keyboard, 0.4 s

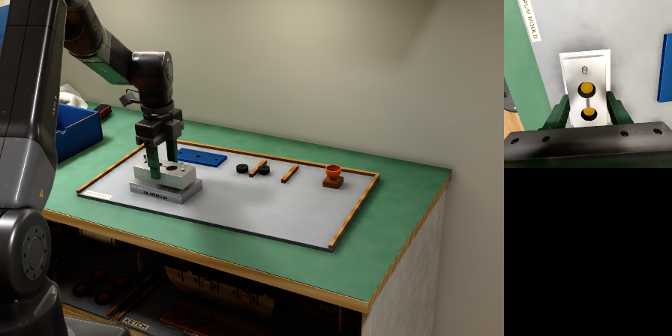R -218 654 1335, 0 100 0, 48 0 88, 54. Camera 720, -2 44 90, 100 4 0

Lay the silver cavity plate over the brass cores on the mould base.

> f7 z13
